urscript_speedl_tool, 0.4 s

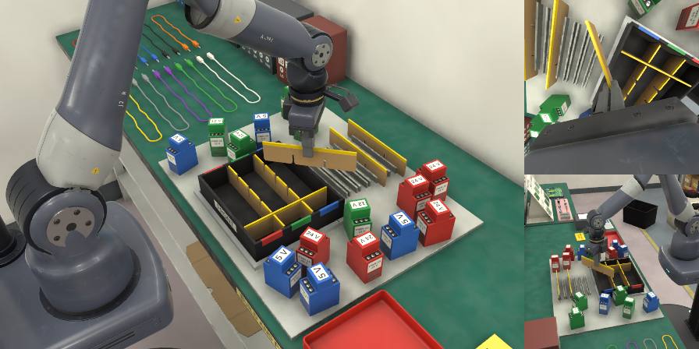R 48 634 805, 0 100 1, -29 1 -96, 2. Base. Camera 756, -5 65 76, 100 7 0

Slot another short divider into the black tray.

speedl(in_tool([-0.086, 0.115, 0.003, -0.01, -0.01, -1.17]), a=5)
rq_move(255)
set_base([0.000, 0.000, 0.000])
